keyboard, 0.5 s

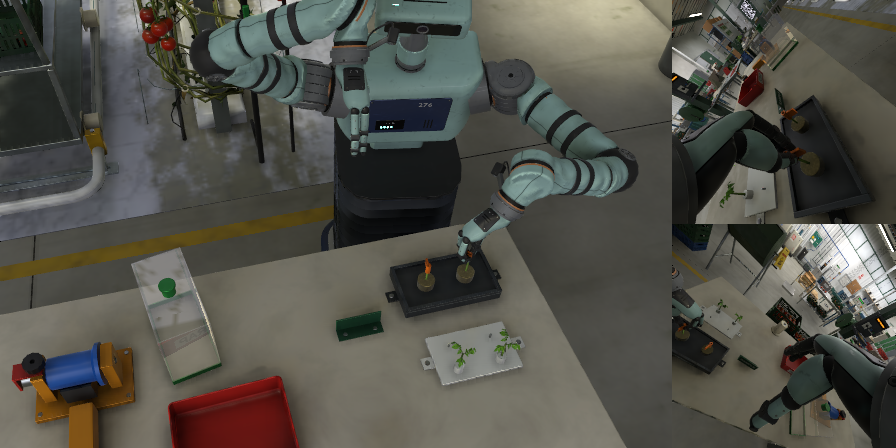R 41 765 864, 0 100 0, 5 0 -100, 81, tips 13 -10 103, 18 89 104, 3 90 105. L 265 1015 790, 0 100 0, 85 0 52, 1, tips 12 -33 105, 18 -46 105, 4 -48 106. Camera 1110, 0 76 65, 100 0 0

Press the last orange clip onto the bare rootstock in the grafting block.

L> d1 f6 x1
